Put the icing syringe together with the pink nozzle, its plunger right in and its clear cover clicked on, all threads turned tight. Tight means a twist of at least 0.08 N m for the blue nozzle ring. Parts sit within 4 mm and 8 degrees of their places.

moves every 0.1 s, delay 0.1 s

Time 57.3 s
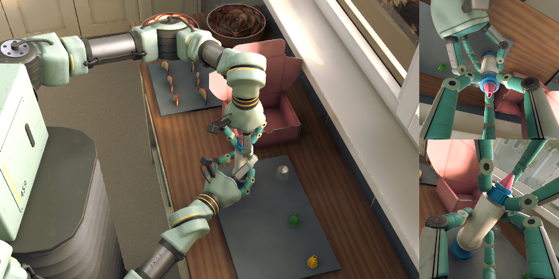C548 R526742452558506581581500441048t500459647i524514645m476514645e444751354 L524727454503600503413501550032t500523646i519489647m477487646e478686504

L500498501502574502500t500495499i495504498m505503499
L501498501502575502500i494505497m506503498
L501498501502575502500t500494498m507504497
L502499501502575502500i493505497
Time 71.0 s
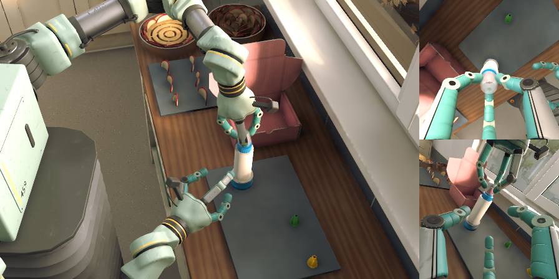C548 R509731427559506581581500441076t500454647i540523647m461523647e431756332 L523720455521598497507496400026t500521645i518489646m482490646e471657514

L502499499501500506500t500481491i476516485m526513484
L503500499501500512500
L504500499501500516500
L504500499501500518500
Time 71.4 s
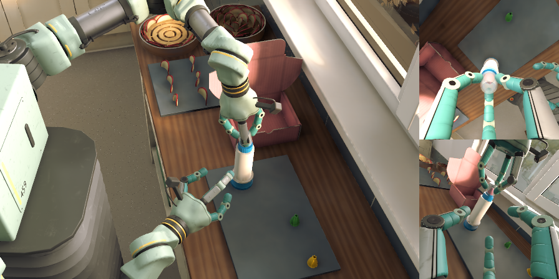C548 R509730428559506581581500441076t500454647i540523647m461523647e431756332 L524720455516599498507497400026t500521646i518490646m482489646e472657512

L503501499501500515500
L501501499501500511500
hold
hold
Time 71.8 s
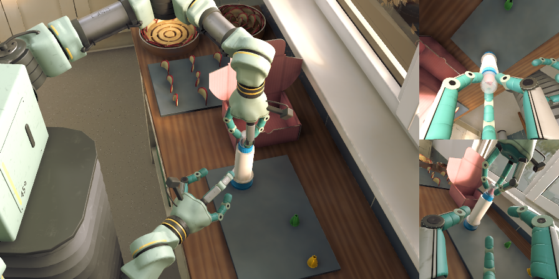C548 R509731427559506581581500441076t500454647i540523647m461523647e431756332 L525721455499600499507499400026t500521646i519490646m483489646e476656505

hold
hold
hold
L499504499
L499510499i475514484m525515484
